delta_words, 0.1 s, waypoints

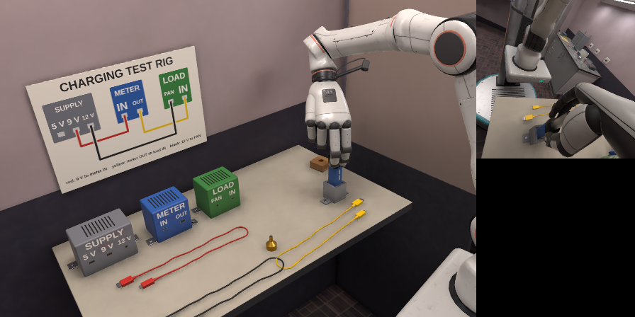R 214 556 984, 1 100 0, -5 0 -100, 32, tips 21 39 177, 34 92 178, 8 93 177, -14 61 80, -31 59 72. Camera 689, -4 48 87, 100 8 0

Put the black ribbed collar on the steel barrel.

R left 1 down 1 ccw 17 open 10t500495500i500505500m500505500r500500504l500499502
